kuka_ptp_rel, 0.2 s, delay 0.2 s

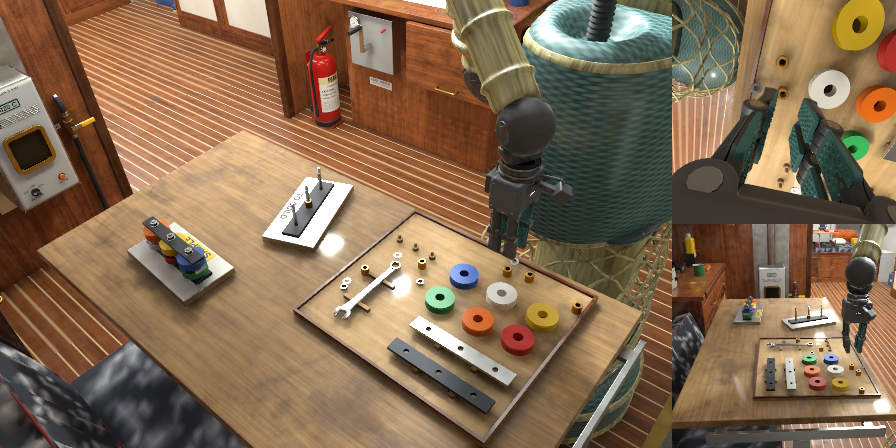R joints 154 3 54 120 -31 -51 153, 467 139 945, 1 -1 -100, 99 15 1, 24. Torso joints 453. Camera 1128 587 1653, -43 -63 -64, -78 62 -9

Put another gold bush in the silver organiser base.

PTP_REL {A1 -0.18, A2 -1.63, A3 -0.15, A4 -0.45, A5 0.78, A6 1.04, A7 0.15}
